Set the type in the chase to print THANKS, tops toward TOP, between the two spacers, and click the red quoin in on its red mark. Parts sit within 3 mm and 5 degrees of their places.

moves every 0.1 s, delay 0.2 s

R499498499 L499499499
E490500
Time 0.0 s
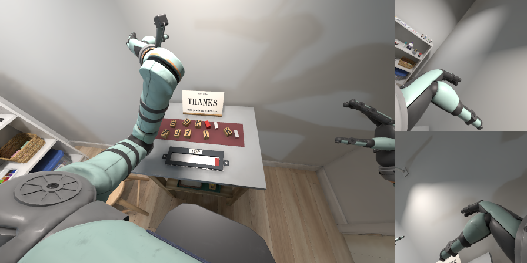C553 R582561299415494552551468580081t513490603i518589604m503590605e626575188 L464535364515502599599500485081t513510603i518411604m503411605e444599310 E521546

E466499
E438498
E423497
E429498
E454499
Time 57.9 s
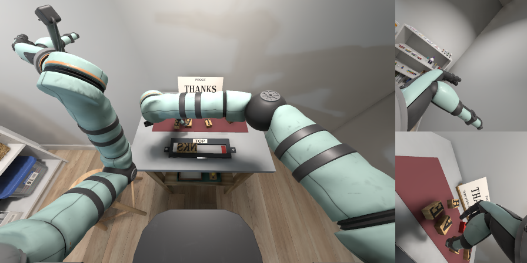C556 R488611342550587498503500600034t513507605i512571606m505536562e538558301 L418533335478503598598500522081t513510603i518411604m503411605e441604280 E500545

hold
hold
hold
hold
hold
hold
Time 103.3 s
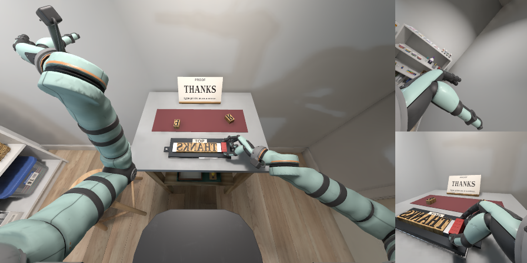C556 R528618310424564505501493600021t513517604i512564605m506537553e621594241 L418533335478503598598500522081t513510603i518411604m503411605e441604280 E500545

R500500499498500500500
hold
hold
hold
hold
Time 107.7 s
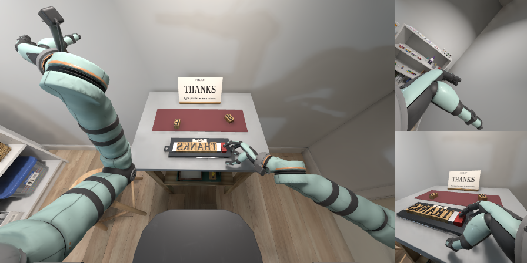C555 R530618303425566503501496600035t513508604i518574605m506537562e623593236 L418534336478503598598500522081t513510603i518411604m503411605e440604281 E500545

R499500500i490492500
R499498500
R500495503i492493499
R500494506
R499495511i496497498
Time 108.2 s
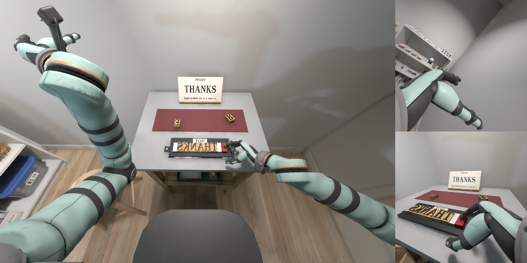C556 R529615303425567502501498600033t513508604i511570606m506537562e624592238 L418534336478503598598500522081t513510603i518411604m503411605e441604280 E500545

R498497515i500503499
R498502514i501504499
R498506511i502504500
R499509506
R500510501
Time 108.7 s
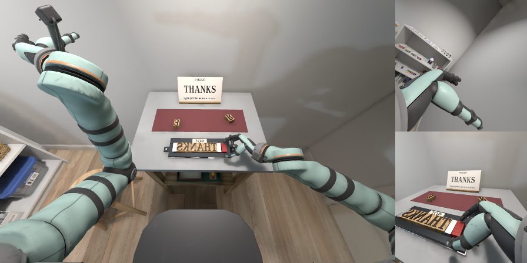C556 R529616310426567500501500600033t513508604i511570605m506537562e622592244 L418533335478503598598500522081t513510603i518411604m503411605e441604280 E500545

hold
hold
R499499499
hold
Rt500504500i500497500
Rt500509500i500491500
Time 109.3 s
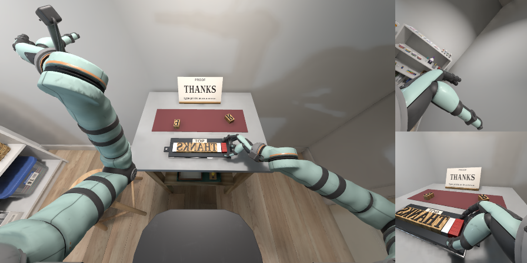C556 R529619311426567501501500600033t513508604i513571605m506537562e621593244 L418533335478503598598500522081t513510603i518411604m503411605e441604280 E500545

Rt500502500i500496500
Rt500506500i500495500m500500499
Rt500509499i500493499m500500497
hold
R500498499m500500497
R500497499t500505500i500495500m500500497
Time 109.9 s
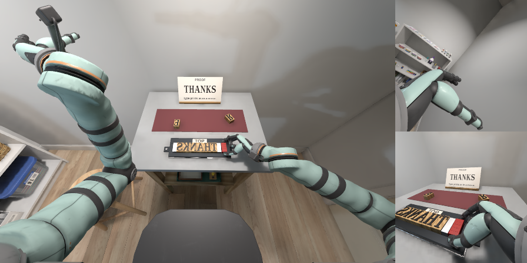C556 R528619311426567501501500600023t513515604i513564605m506537560e621593244 L418533335478503598598500522081t513510603i518411604m503411605e441604280 E500545

Rt500504500i500497500
Rm500500498
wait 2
Rt500502500i500498500m500500501
Rt500499500i500499500
Ri500501500
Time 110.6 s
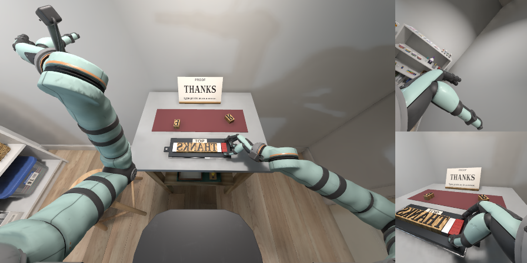C556 R529619311426567501501500600025t512513605i512565606m506537557e621593244 L418533335478503598598500522081t513510603i518411604m503411605e441604280 E500545

Rt500498500i500502500
R499498499t500498500i500503500
Rt500497500i500503500
Rt500495500i500505500m500500502
Rm500500503
Rm500500504
hold
R500494499
R500486499m500500501
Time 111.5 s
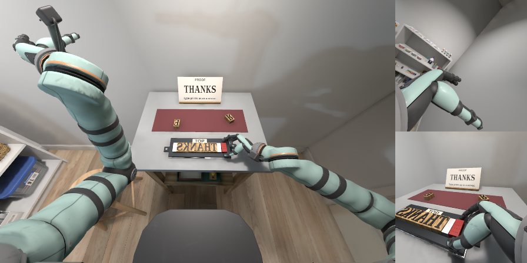C556 R528618311426567501501500600033t512508605i512571606m506537561e621593244 L418533335478503598598500522081t513510603i518411604m503411605e441604280 E500545

R504477502500502500500
R512469506500504500500
R519469509500508500500
R523475511500514500500
R526480512501517500500
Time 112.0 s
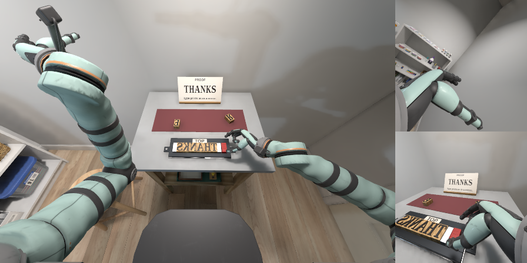C556 R532608313426567504506500600034t512508605i512571606m506537562e625586246 L418533335478503598598500522081t513510603i518411604m503411605e441604280 E500545

R527482513501517500500e505493495
R527483513500518500500
R527483513500518500500
R526483513500517500500
R525484512500516499500
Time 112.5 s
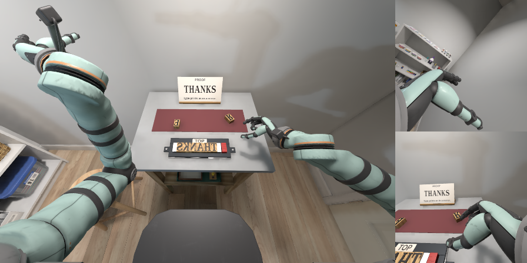C556 R548597321431567527537501593034t512508605i512571606m506537562e628582243 L418533336478503598598500522081t513510603i518411604m503411605e440604280 E500545

R522486511501513499500
R517488509501508500500
R511492506
R505496502
R500498499
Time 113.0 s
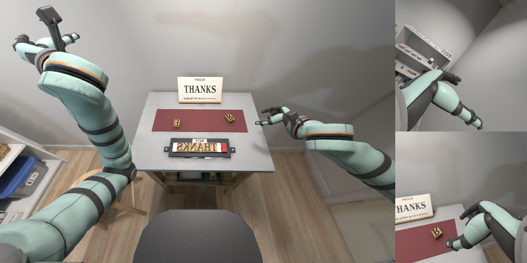C556 R560590328438566542557500582034t512508605i512571606m506537562e629578244 L418533335478503598598500522081t513510603i518411604m503411605e440604280 E500545

hold
hold
hold
hold
hold
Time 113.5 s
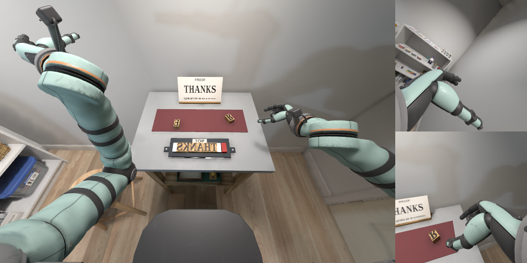C556 R561590329438567542557500582034t512508605i512571606m506537562e629578243 L418533335478503598598500522081t513510603i518411604m503411605e440604280 E500545

hold
hold
hold
hold
hold
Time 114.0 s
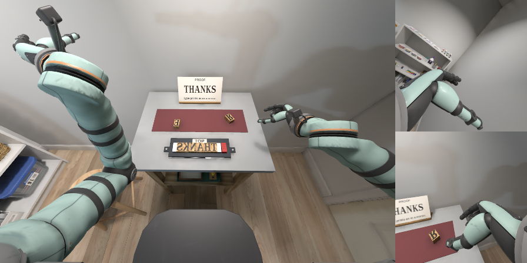C556 R561590329438567542557500582034t512508605i512571606m506537562e629578243 L418533335478503598598500522081t513510603i518411604m503411605e440604280 E500545

done
